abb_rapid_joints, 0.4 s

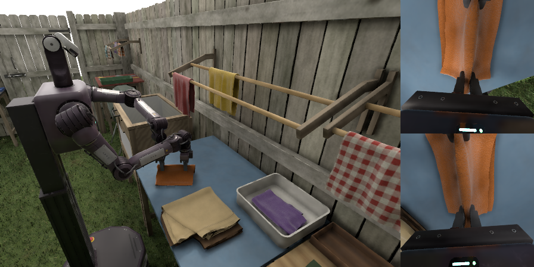R joints 21 -4 -8 80 -6 -101 -136, 552 -141 77, 0 0 -100, 49 87 0, 11. L joints 79 -3 -105 73 -73 -7 138, 432 -75 77, 1 1 -100, -49 -87 -1, 10. Torso joints 807. Base. Camera 150 -1094 811, 42 79 -44, 88 -47 -1
T_ROB_R: MoveAbsJ [21.1,-4.1,-7.7,80.0,-6.1,-101.3,-136.1], vmax, fine, tool0;
T_ROB_R: g_MoveTo 10.8;
T_ROB_L: MoveAbsJ [79.1,-3.0,-104.9,73.5,-73.4,-7.2,137.7], vmax, fine, tool0;
T_ROB_L: g_MoveTo 10.4;
Set_torso [807.0];
Set_base [0.0,0.0,0.0];

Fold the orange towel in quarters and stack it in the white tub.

T_ROB_R: MoveAbsJ [22.9,-4.1,-8.9,84.4,-1.3,-107.5,-139.5], vmax, fine, tool0;
T_ROB_R: g_MoveTo 8.0;
T_ROB_L: MoveAbsJ [86.9,-2.7,-106.4,78.7,-73.8,-0.6,142.7], vmax, fine, tool0;
T_ROB_L: g_MoveTo 7.6;
Set_base [0.0,0.1,0.0];
